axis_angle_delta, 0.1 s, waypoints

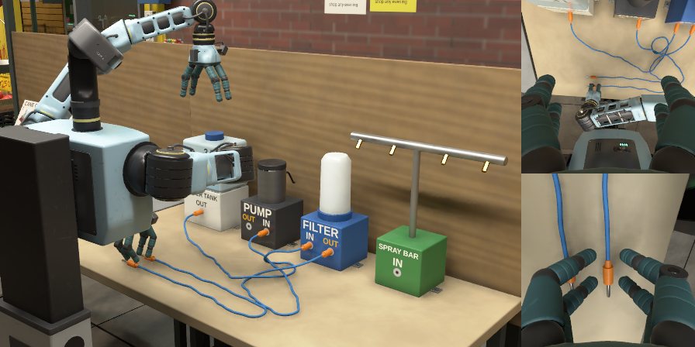R 247 80 43, 0 -6 -100, -100 2 0, 25, tips 19 -20 131, 19 20 131, -19 20 131, -19 -21 131. L 468 17 456, 0 0 -100, 0 -100 0, 112, tips 19 66 131, 19 -66 131, -19 -66 131, -19 66 131. Base. Camera -870 -1208 735, 76 59 -27, 61 -79 -1

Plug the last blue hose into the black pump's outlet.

right position: 0.0 0.0 -2.8; rotation: 0.78 -0.24 0.58 0.7; gripper: 1.2; thumb: 0.0 0.2 0.0; index: 0.0 -0.2 0.0; middle: 0.0 -0.2 0.0; ring: 0.0 0.2 0.0
left position: 0.0 -0.1 0.0; rotation: -0.22 -0.97 0.03 0.1
base: 0.0 0.0 0.0
